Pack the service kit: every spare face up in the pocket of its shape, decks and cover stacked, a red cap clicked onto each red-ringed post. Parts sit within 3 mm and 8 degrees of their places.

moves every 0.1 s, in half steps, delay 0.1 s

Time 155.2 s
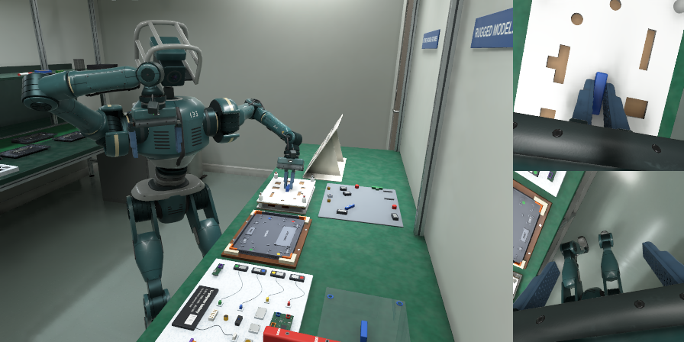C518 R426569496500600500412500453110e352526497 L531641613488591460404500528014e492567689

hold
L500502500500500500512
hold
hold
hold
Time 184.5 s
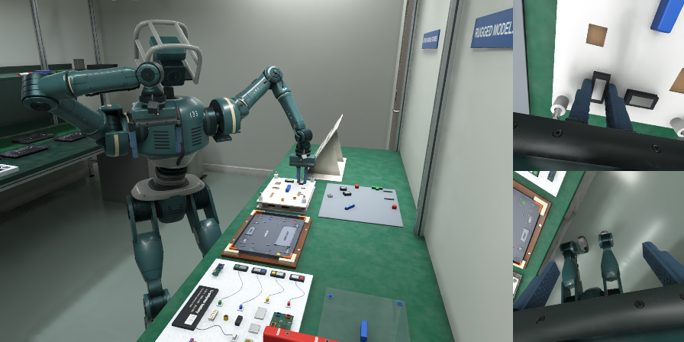C518 R426569496500600500412500453110e352526497 L550642637501600500404501529022e514528665

hold
hold
L500488500
L503472499
L520468484500490500500
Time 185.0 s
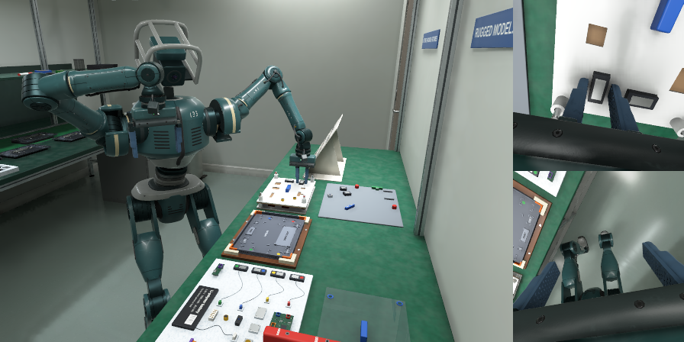C518 R426569496500600500412500453110e352526497 L550642637501600500404501529028e513528665

L543474463500476500500
L565484447500464500500
L577494436499454502503
L577506436499456502500
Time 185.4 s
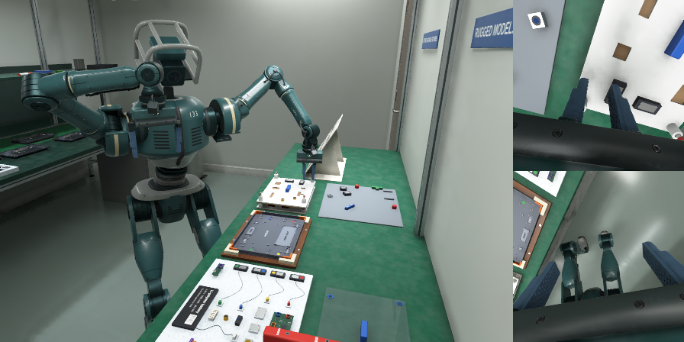C518 R426569496500600500412500453110e352526497 L559636630501600500401501513028e516529663

L569520442500464500500
L558530452501474498500
L546530463501482498500
L530528476498490499500
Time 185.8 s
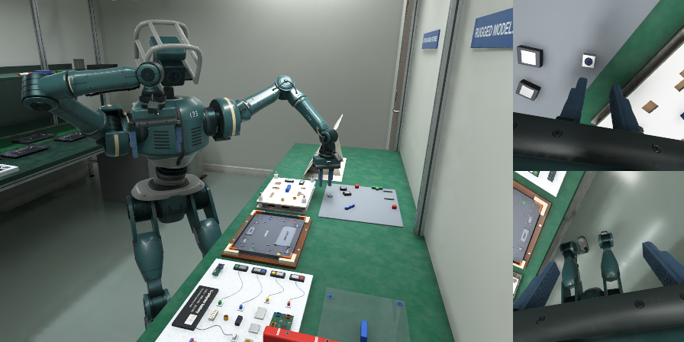C518 R426569496500600500412500453110e352526497 L574639617500600500401500485031e528540656

L514524490498496499500
L504516498
L501506498
L500502500
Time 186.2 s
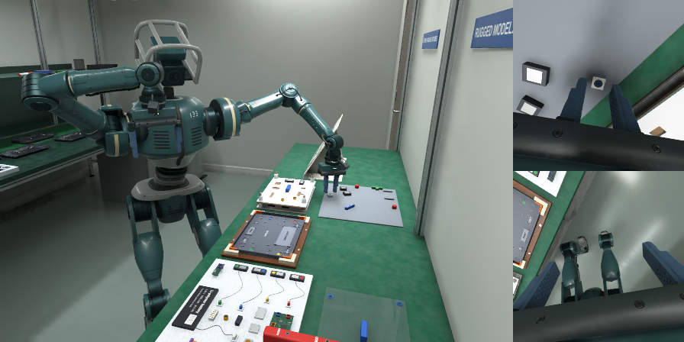C518 R426569496500600500412500453110e352526497 L578644614500600500402500480031e532546654

hold
hold
L500502500
L500506500501498498500
L500512500
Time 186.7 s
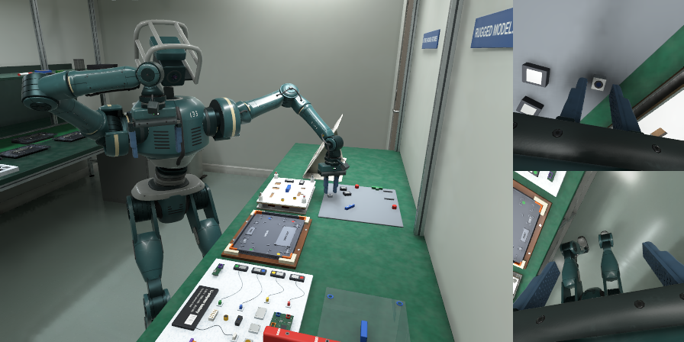C518 R426569496500600500412500453110e352526497 L578644614500600500402500480031e532546654

L500514500
L500512500
L500510500
L502508501
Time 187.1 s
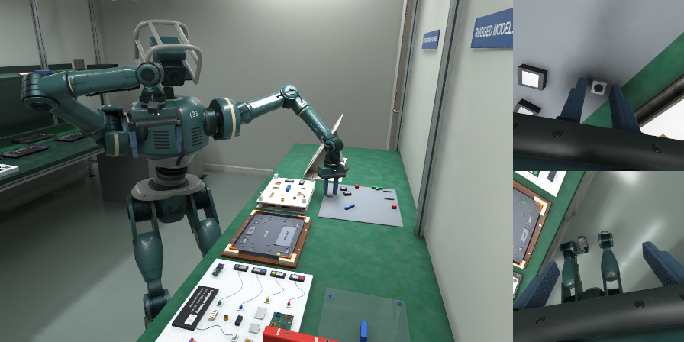C518 R426569496500600500412500453110e352526497 L578647614501600500402501479031e533548654

hold
hold
L498500499500500500469
hold
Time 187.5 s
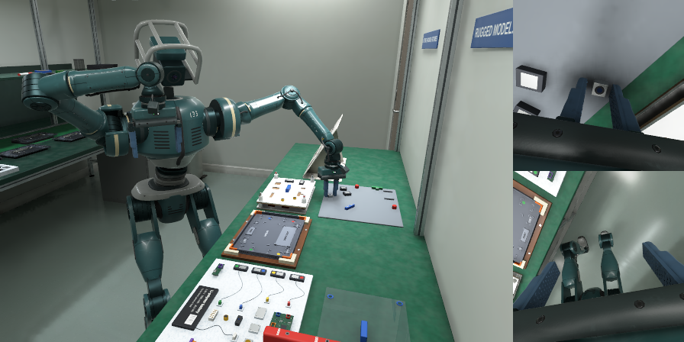C518 R426569496500600500412500453110e352526497 L578648614501600500402501479031e533548653

L500500500
hold
hold
hold
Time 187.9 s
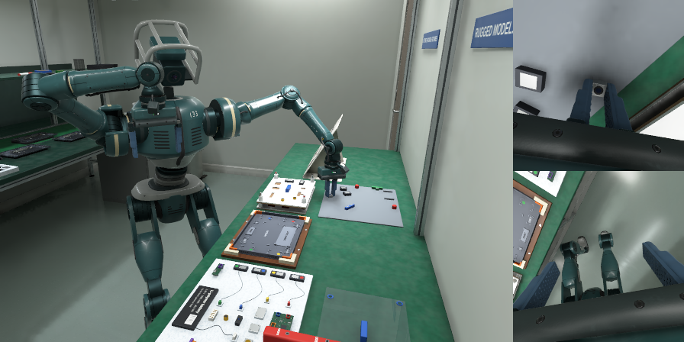C518 R426569496500600500412500453110e352526497 L578648614501600500402501479017e533548653

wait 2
L497482501
L491462503500504500500
L460456510500520500500
L426464519500538500500
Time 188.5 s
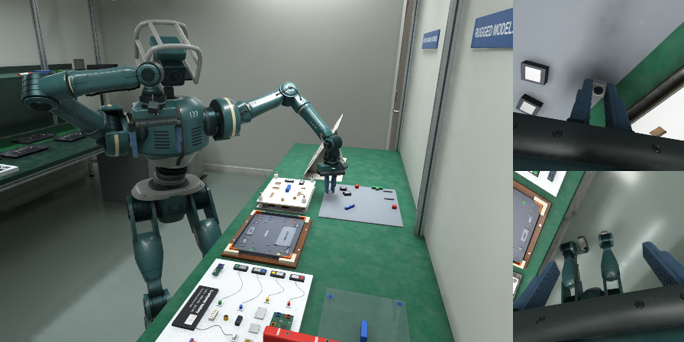C518 R426569496500600500412500453110e352526497 L576643615501600500402501482017e532545654

L408472524500548500500
L403476525501550503500e449446527
L415482521501542503500
L433490519499534502500
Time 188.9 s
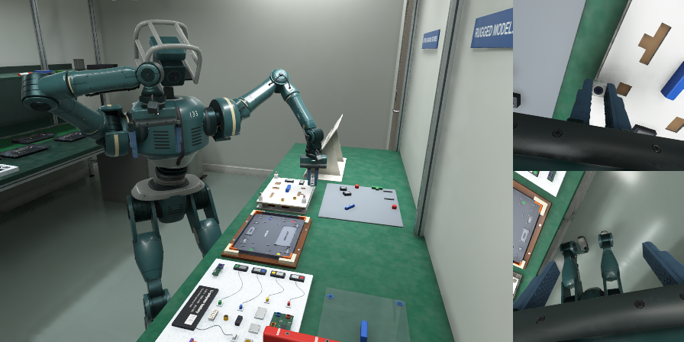C518 R426569496500600500412500453110e352526497 L556637620501600500401501517017e522531659

L463508509499520502500
L486522503
L499518502
hold
